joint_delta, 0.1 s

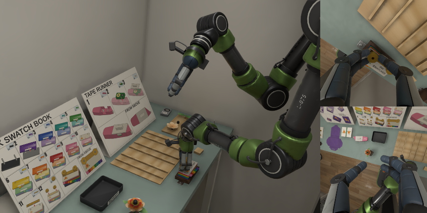R joints -37 18 120 40 -93 122, 459 160 1270, 31 31 -90, 29 -93 -22, 31, tips 0 -24 145, 12 24 147, -12 23 147. L joints -27 -1 82 24 -47 142, 445 -2 881, 0 -1 -100, 58 -81 0, 17, tips 0 18 146, 12 -16 147, -12 -16 147. Torso joints 829. Base. Camera 117 996 1675, 37 -81 -46, -89 -46 9

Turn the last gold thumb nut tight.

R500500500500500500501t500500500i500500500m500499500 L501502498507493484483t500488494i500508496m500508496 B500500500
